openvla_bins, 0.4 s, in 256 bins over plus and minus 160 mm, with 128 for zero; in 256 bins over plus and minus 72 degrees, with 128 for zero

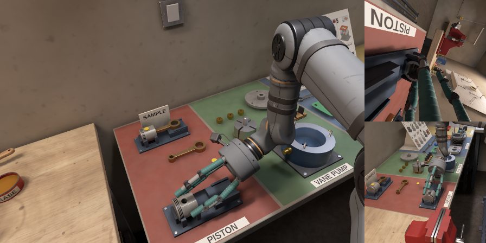R 12 200 578, -80 60 -2, 13 15 -98, 64. Camera 578, -11 -79 -61

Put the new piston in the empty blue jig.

128 128 128 128 128 128 157
